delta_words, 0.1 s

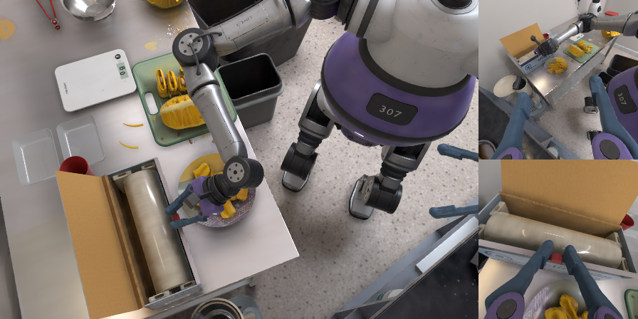R -140 959 260, -76 57 -30, -37 0 93, 19. L 362 686 252, -79 54 28, 23 -16 96, 100. Camera 1902, 1 92 39, 100 -1 0

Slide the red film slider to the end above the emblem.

R right 8 near 19 tipaway 0 close 4 L right 0
